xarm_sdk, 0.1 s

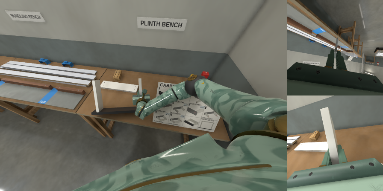R 546 -159 144, 92 -24 -31, -25 -97 -1, 18. L 497 672 243, 80 21 -56, -26 97 0, 9. Base. Head -20 51. Camera 103 -25 673, 59 -21 -78, -33 -94 0
right.set_servo_cartesian([546.3, -158.7, 143.6, -178.9, -71.9, -15.7])
right.set_gripper_position(137)
left.set_servo_cartesian([497.1, 672.3, 243.1, -179.6, 56.0, -164.9])
left.set_gripper_position(66)
base.move(0.0, 0.0, 0.0)
head.move(-19.5, 50.9)

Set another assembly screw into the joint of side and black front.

right.set_servo_cartesian([555.0, -160.1, 136.7, -181.0, -63.5, -12.8])
right.set_gripper_position(0)
left.set_servo_cartesian([497.0, 672.4, 242.9, -179.5, 56.0, -164.8])
left.set_gripper_position(0)
base.move(0.1, 0.0, 0.0)
